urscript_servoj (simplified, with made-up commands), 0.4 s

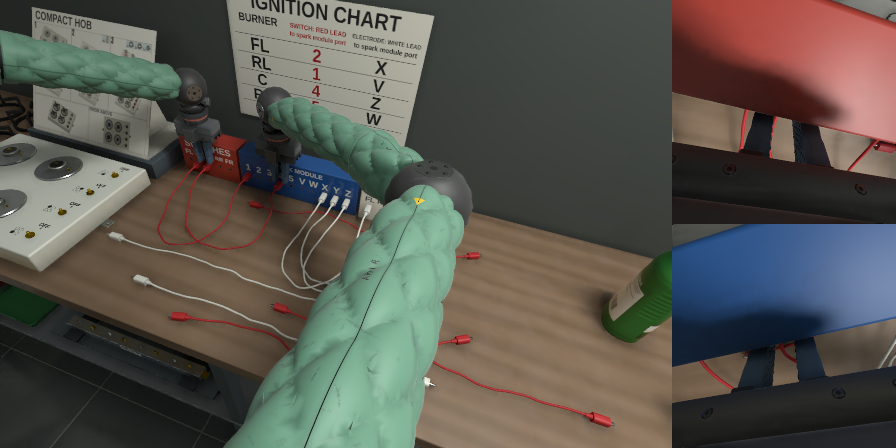R joints 84 13 -95 66 -94 81 -124, 950 45 81, 1 0 -100, -6 -100 0, 19. L joints 97 35 -117 73 102 -69 35, 959 282 81, 1 -1 -100, 0 -100 1, 19. Torso joints 842. Base. Camera 231 -292 663, 71 16 -69, 29 -96 7
right: servoj([1.4723, 0.2306, -1.6520, 1.1445, -1.6384, 1.4212, -2.1559])
right: rq_move(210)
left: servoj([1.6927, 0.6023, -2.0408, 1.2789, 1.7812, -1.1970, 0.6193])
left: rq_move(211)
set_torso([0.842])
set_base([0.000, 0.000, 0.0000])

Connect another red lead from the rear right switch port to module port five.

right: servoj([1.5080, 0.4272, -1.6345, 1.3386, -1.6207, 1.4605, -1.8829])
right: rq_move(189)
left: servoj([1.7671, 0.5939, -2.0708, 1.3711, 1.8003, -1.2115, 1.0993])
left: rq_move(190)
